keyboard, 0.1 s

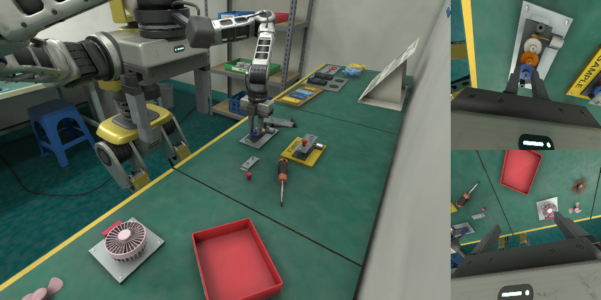R -79 171 343, 0 100 0, -61 0 -79, 110. L 106 444 783, 0 100 0, 83 0 -56, 24. Base. Camera 485, -1 56 83, 100 1 0

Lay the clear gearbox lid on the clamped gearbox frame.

L> r2
